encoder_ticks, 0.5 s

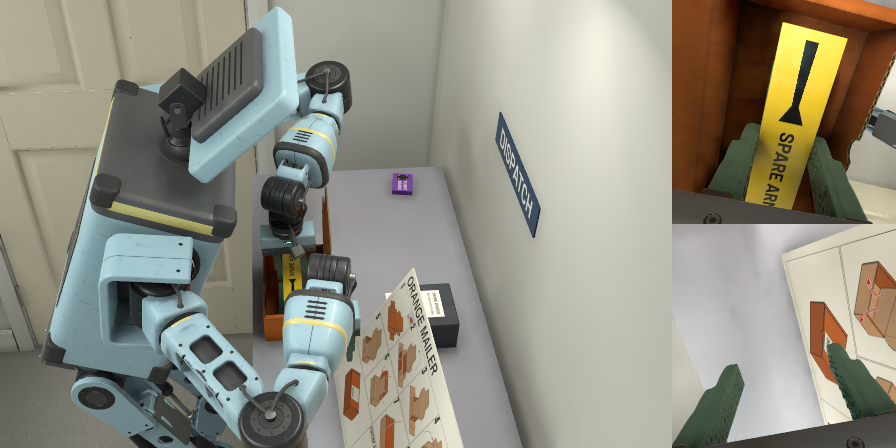R joints 105 61 -77 138 92 -97 -14, 338 -240 985, 0 0 -100, 100 0 0, 68. L joints 122 14 -101 132 88 -79 28, 279 26 948, 5 0 -100, -100 0 -5, 39. Torso joints 440. Base. Camera 267 -1266 2200, 6 75 -65, 100 -8 0
3241,2744,1168,3617,3094,947,1891,68,3433,2209,898,3555,3049,1146,2363,39,440,0,0,2048

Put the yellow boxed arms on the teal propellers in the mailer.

3241,2744,1168,3617,3094,947,1891,68,3359,2187,816,3531,2931,1176,2378,36,440,0,0,2048
